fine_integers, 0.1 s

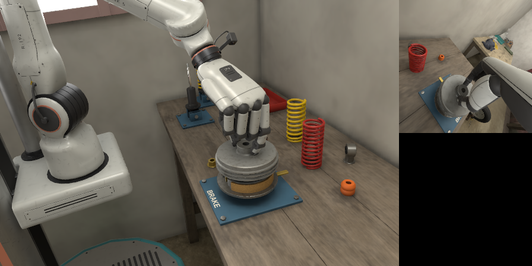R 436 -311 140, 0 0 -100, 29 -96 0, 20, tips 22 36 176, 21 92 178, 9 64 89, -15 61 79, -31 59 72. Base. Camera 138 -856 497, 29 84 -46, 92 -38 -11
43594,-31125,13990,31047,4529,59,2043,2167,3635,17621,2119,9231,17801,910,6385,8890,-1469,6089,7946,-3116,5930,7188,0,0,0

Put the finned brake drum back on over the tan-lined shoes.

43538,-31167,13635,30946,4518,111,529,2363,6322,16829,2579,6450,16899,906,6362,8893,-1505,6137,7914,-3030,5891,7227,-1,-1,0
